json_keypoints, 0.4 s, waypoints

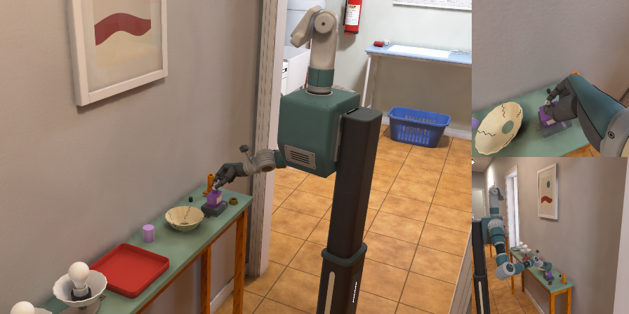R 495 -77 916, 31 67 -68, 92 -40 2, 1, tips 15 36 124, 16 59 125, 7 45 62, -10 42 56, -22 42 51. Base. Camera -619 1263 1787, 56 -73 -40, -78 -62 4
{"arm": {"points": [458.3, -157.2, 996.7, 485.7, -72.6, 915.5, 504.5, -80.8, 915.9], "thumb": [15.0, 36.3, 124.1], "index": [15.7, 58.7, 125.4], "middle": [6.6, 45.0, 62.4], "ring": [-10.5, 42.2, 55.9], "little": [-21.9, 41.9, 50.9]}, "base": [0.0, 0.0, 0.000]}

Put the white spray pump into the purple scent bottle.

{"arm": {"points": [458.8, -157.1, 991.6, 486.5, -72.7, 910.3, 504.8, -80.7, 910.7], "thumb": [16.0, 50.9, 119.1], "index": [17.7, 45.6, 120.9], "middle": [6.6, 45.0, 62.3], "ring": [-10.2, 42.1, 56.0], "little": [-21.4, 41.4, 51.3]}}
